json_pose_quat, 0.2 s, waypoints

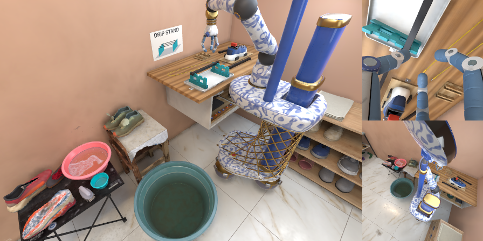R 416 83 1018, -1 0 -100, 100 -5 -1, 43, tips 0 -30 147, 25 15 147, -26 15 146. Base. Camera -352 1008 1409, 59 -49 -64, -67 -74 -5
{"arm": {"position": [0.416, 0.083, 1.018], "rotation": [0.004, -0.724, -0.690, 0.007], "gripper": 0.043, "thumb": [0.000, -0.030, 0.147], "index": [0.025, 0.015, 0.147], "middle": [-0.026, 0.015, 0.146]}, "base": [0.000, 0.000, 0.000]}

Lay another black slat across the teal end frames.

{"arm": {"position": [0.433, 0.028, 1.018], "rotation": [-0.006, -0.727, -0.686, 0.009], "index": [0.025, 0.014, 0.147]}}
